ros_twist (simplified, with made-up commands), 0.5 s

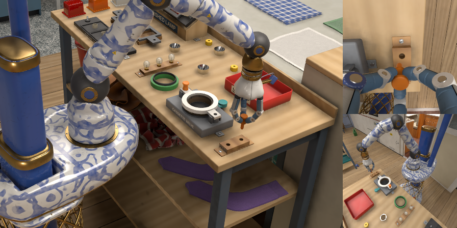R 426 -280 100, -2 1 -100, -65 -76 1, 10, tips 0 -13 145, 11 6 145, -11 7 145. Base. Camera -722 -1158 1099, 57 59 -57, 74 -67 5

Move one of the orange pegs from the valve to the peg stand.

twist: {linear: {x: 0.002, y: -0.006, z: -0.038}, angular: {x: 0.00, y: 0.00, z: 0.08}}
gripper: {position: 0.008}
thumb: {thumb_x: 0.000, thumb_y: 0.000, thumb_z: 0.000}
index: {index_x: 0.000, index_y: 0.000, index_z: 0.000}
middle: {middle_x: 0.000, middle_y: 0.000, middle_z: 0.000}
cmd_vel: {linear: {x: 0.000, y: 0.000}, angular: {z: 0.000}}
